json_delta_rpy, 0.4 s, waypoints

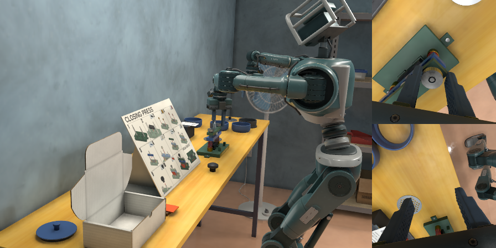R 377 -341 218, 2 14 -99, -99 17 1, 60. L 465 -62 118, 0 1 -100, -83 -56 0, 33. Base. Camera 3 1763 544, 32 -92 -22, -94 -33 3

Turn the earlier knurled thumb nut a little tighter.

{"right": {"position": {"x": 0.2, "y": 0.0, "z": -0.1}}, "left": {"position": {"x": 0.4, "y": 0.3, "z": -1.3}, "rotation": {"roll": 0.0, "pitch": 0.1, "yaw": 0.0}, "grip": 0.00}}
